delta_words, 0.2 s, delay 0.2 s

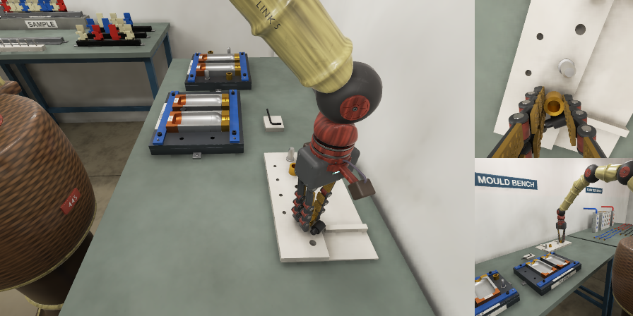R 148 439 310, 0 100 0, 92 0 40, 23. Camera 481, 0 67 74, 100 1 0

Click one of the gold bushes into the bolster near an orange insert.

R up 4 tipaway 0 close 23
